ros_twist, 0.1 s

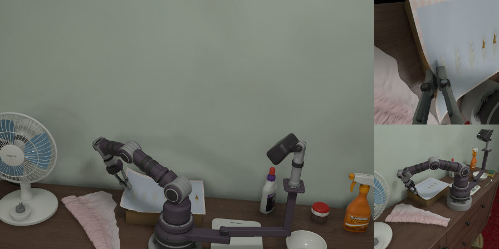R 224 193 96, 5 -47 -88, 10 -87 48, 2. Camera -1330 -77 1175, 88 4 -46, 7 -100 5

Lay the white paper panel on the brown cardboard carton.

twist: {linear: {x: 0.000, y: 0.000, z: 0.000}, angular: {x: 0.00, y: 0.00, z: 0.00}}
gripper: {position: 0.004}
